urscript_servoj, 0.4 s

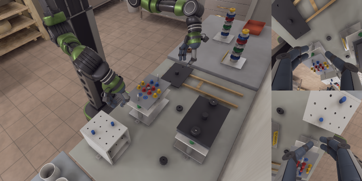R joints 16 8 94 27 -74 135, 562 -307 234, -1 -1 -100, -88 -48 1, 16, tips 0 -17 146, 12 16 147, -12 16 147. L joints -5 27 69 32 -65 148, 667 85 254, -9 -20 -98, 81 -58 4, 43, tips 0 31 145, 12 -29 147, -12 -29 146. Torso joints 825. Base. Camera 952 -577 800, -49 48 -73, 77 64 -9
servoj([0.2736, 0.1476, 1.6428, 0.4761, -1.2885, 2.3552]) # right
rq_move(223) # right
set_thumb([0.000, -0.017, 0.146]) # right
set_index([0.012, 0.016, 0.147]) # right
set_middle([-0.012, 0.016, 0.147]) # right
servoj([-0.0910, 0.4714, 1.2107, 0.5615, -1.1401, 2.5868]) # left
rq_move(168) # left
set_thumb([0.000, 0.031, 0.145]) # left
set_index([0.012, -0.029, 0.147]) # left
set_middle([-0.012, -0.029, 0.146]) # left
set_torso([0.825])
set_base([0.000, 0.000, 0.0000])

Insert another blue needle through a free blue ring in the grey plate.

servoj([0.3835, 0.2039, 1.4205, 0.5033, -1.1168, 2.3020]) # right
servoj([-0.0907, 0.4704, 1.2122, 0.5617, -1.1406, 2.5865]) # left
rq_move(167) # left
set_index([0.012, -0.030, 0.147]) # left
